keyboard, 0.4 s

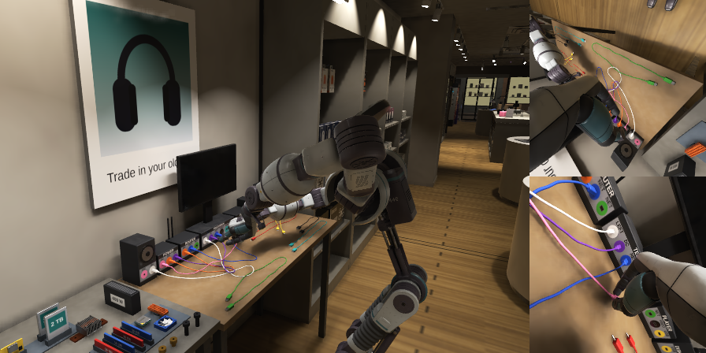R -138 800 1868, 0 88 48, -97 -11 20, 0, tips 18 45 153, 26 70 154, 9 54 82. L -139 570 1304, -83 56 6, -42 -54 -73, 17, tips 21 -32 153, 23 -84 155, 9 -55 93. Base. Camera 835, 0 24 97, 100 -1 0

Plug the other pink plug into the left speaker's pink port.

R> d56 r42 s36 e7 thumb -1 -8 3 index -3 7 3 middle 0 1 -2
